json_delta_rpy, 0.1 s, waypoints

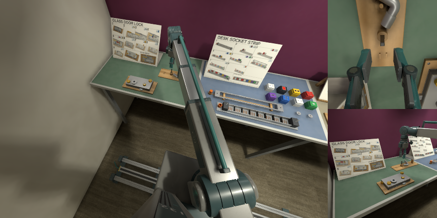R 772 351 994, 0 0 -100, -100 0 0, 33. Camera 19 189 1642, 48 14 -86, 29 -96 0

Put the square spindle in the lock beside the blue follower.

{"arm": {"position": {"x": 0.0, "y": 0.0, "z": -20.0}, "rotation": {"roll": 0.0, "pitch": 0.0, "yaw": -0.1}, "grip": 0.25}}
